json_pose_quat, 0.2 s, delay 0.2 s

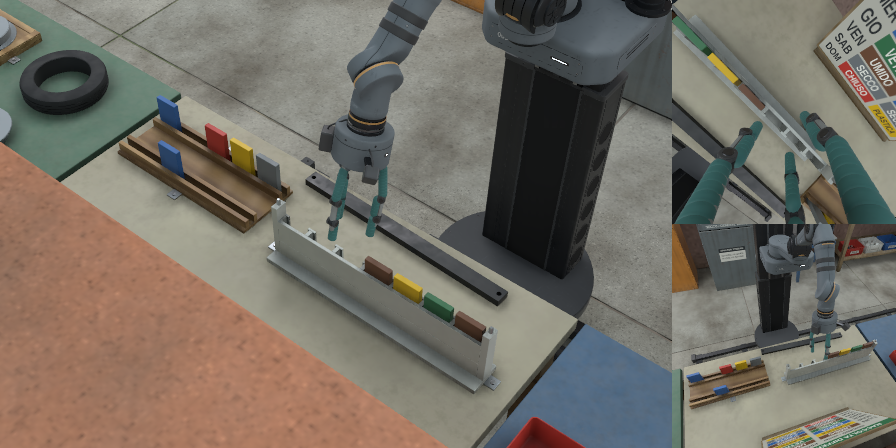R 684 8 980, 27 2 -96, 96 1 27, 68. Base. Camera 1602 787 2254, -52 -45 -73, -65 76 -2
{"arm": {"position": [0.684, 0.008, 0.980], "rotation": [0.090, 0.698, 0.704, 0.100], "gripper": 0.068}, "base": [0.000, 0.000, 0.000]}

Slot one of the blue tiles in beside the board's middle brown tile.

{"arm": {"position": [0.683, -0.039, 0.982], "rotation": [0.128, 0.695, 0.697, 0.120]}}
